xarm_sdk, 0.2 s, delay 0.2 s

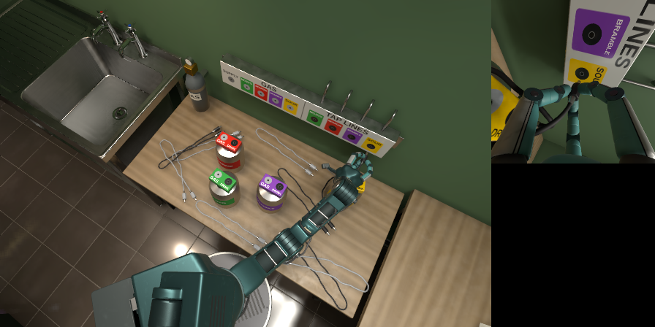R 714 256 290, 87 42 -25, 35 -19 92, 13, tips 0 -13 151, 15 9 151, -12 7 151. Base. Camera 163 -19 1293, 12 39 -91, 94 -35 -2
arm.set_servo_cartesian([714.3, 256.4, 290.0, 105.5, -18.0, 110.6])
arm.set_gripper_position(76)
arm.move_thumb(0.0, -13.0, 150.8)
arm.move_index(15.3, 8.8, 150.6)
arm.move_middle(-12.2, 7.0, 150.6)
base.move(0.0, 0.0, 0.0)

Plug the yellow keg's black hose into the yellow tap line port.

arm.set_servo_cartesian([714.6, 256.2, 290.0, 105.4, -18.0, 110.6])
arm.set_gripper_position(0)
arm.move_thumb(0.0, 5.5, 140.4)
arm.move_index(-7.8, -4.3, 135.5)
arm.move_middle(12.0, -7.1, 134.3)
